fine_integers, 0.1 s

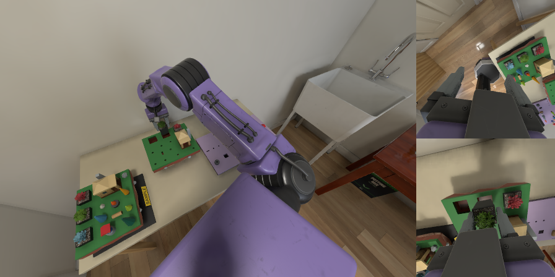R 630 -238 164, 0 0 -100, -28 -96 0, 48. L 400 390 341, 0 0 -100, 50 -87 0, 94. Base. Head -45 53. Camera 102 -53 718, 42 -43 -80, -71 -70 0
62985,-23806,16403,-31093,4432,-61,4766,40031,38965,34144,-30338,-8075,-18,9400,0,0,0,-7925,9243

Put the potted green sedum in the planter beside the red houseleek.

62931,-23865,15014,-31094,4432,-61,4497,40023,38956,34153,-30339,-8074,-22,9400,0,1,-3,-7916,9243
